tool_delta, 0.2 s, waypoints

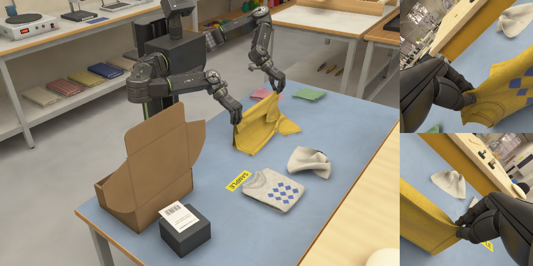R 122 750 1235, 14 98 -11, 75 -18 -64, 0, tips 13 30 105, 22 41 105, 3 44 107, -11 39 102, -23 40 92. L 337 749 1487, 14 98 -12, -75 18 63, 0, tips 13 -31 105, 19 -42 106, 3 -41 106, -10 -38 102, -23 -39 92. Base. Camera 882, -2 55 84, 100 4 0

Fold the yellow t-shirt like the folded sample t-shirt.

R500463527503500500501t503526489i494490496m502491496l500500500 L500537527496500500500t502478490i496515493m501508496r500500500l500500500 B500500500
